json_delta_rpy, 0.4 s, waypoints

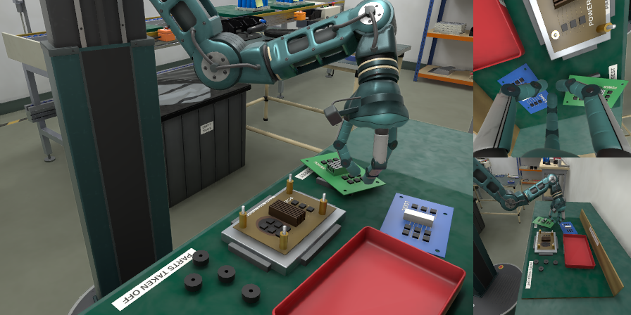R 467 266 99, 0 1 -100, -83 55 0, 16, tips 0 -18 151, 14 8 151, -13 8 151. Base. Camera 842 -242 428, -75 49 -46, 54 84 0

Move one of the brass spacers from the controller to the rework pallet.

{"arm": {"position": {"x": -91.9, "y": -89.0, "z": -3.3}, "rotation": {"roll": -0.2, "pitch": 0.2, "yaw": 0.0}, "grip": 0.16, "thumb": {"thumb_x": 0.0, "thumb_y": -2.0, "thumb_z": 0.6}, "index": {"index_x": 3.2, "index_y": 1.7, "index_z": 1.3}, "middle": {"middle_x": -3.3, "middle_y": 1.8, "middle_z": 1.3}}, "base": {"forward": -0.2, "left": 0.0, "turn_left": 0.0}}
